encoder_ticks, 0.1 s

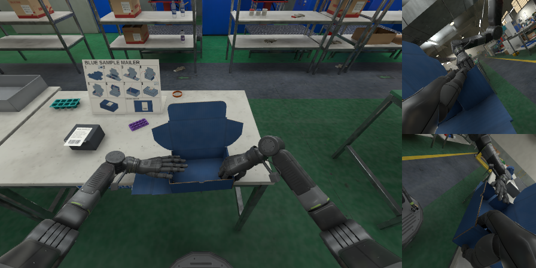R joints 26 26 -28 91 72 -85 -66, 404 -121 828, 0 6 -100, -8 99 6, 11, tips 16 37 121, 21 61 124, 5 64 124, -12 62 122, -28 63 109. L joints 26 27 -27 61 111 -81 -95, 421 131 807, -7 -61 -79, -5 79 -61, 27, tips 51 -105 75, 27 -144 97, 4 -150 106, -17 -144 97, -40 -124 84. Torso joints 354. Base. Head 0 46. Camera 72 -1 1447, 69 0 -72, 0 -100 0
2339,2343,1725,3080,2862,1082,1292,11,16,37,121,21,61,124,5,64,124,-12,62,122,-28,63,109,2342,2354,1742,2746,3313,1131,969,27,51,-105,75,27,-144,97,4,-150,106,-17,-144,97,-40,-124,84,354,0,0,2048,2047,2571

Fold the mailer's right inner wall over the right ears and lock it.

2321,2345,1761,3055,2925,1092,1239,0,17,46,119,21,55,123,5,62,124,-12,60,122,-28,63,109,2341,2349,1734,2728,3300,1135,961,32,50,-100,81,27,-143,97,4,-153,102,-17,-144,97,-40,-119,89,353,0,0,2048,2047,2571
